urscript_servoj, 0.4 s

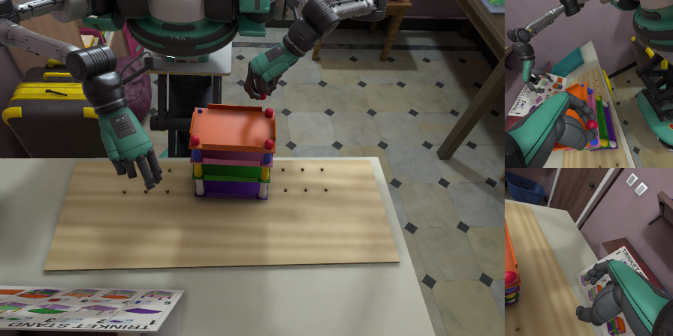R joints 114 33 -91 91 -95 64 -150, 578 -20 257, 1 0 -100, 84 54 1, 50, tips 15 14 124, 24 79 126, 6 79 125, -10 40 66, -22 39 59. L joints 75 92 -44 131 126 -75 -33, 336 225 257, 0 0 -100, -26 96 0, 13, tips 15 -33 124, 24 -60 126, 6 -62 125, -10 -43 55, -22 -42 51. Torso joints 221. Camera 1029 158 862, -60 5 -80, 1 100 5
servoj([1.9932, 0.5679, -1.5941, 1.5928, -1.6569, 1.1114, -2.6193]) # right
rq_move(122) # right
set_thumb([0.015, 0.014, 0.124]) # right
set_index([0.024, 0.079, 0.126]) # right
set_middle([0.006, 0.079, 0.125]) # right
set_ring([-0.010, 0.040, 0.066]) # right
set_little([-0.022, 0.039, 0.059]) # right
servoj([1.3176, 1.6120, -0.7749, 2.2830, 2.2026, -1.3103, -0.5823]) # left
rq_move(221) # left
set_thumb([0.015, -0.033, 0.124]) # left
set_index([0.024, -0.060, 0.126]) # left
set_middle([0.006, -0.062, 0.125]) # left
set_ring([-0.010, -0.043, 0.055]) # left
set_little([-0.022, -0.042, 0.051]) # left
set_torso([0.221])

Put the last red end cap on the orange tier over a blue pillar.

servoj([1.9895, 0.5696, -1.5957, 1.5945, -1.6581, 1.1079, -2.6189]) # right
set_index([0.024, 0.080, 0.125]) # right
set_ring([-0.010, 0.040, 0.065]) # right
set_little([-0.021, 0.039, 0.059]) # right
servoj([1.4712, 1.0896, -0.8266, 2.1526, 2.0589, -1.4784, -0.4132]) # left
rq_move(255) # left
set_thumb([0.016, -0.042, 0.121]) # left
set_index([0.023, -0.054, 0.124]) # left
set_middle([0.006, -0.057, 0.123]) # left
set_ring([-0.010, -0.044, 0.055]) # left
set_little([-0.022, -0.041, 0.051]) # left
set_torso([0.223])
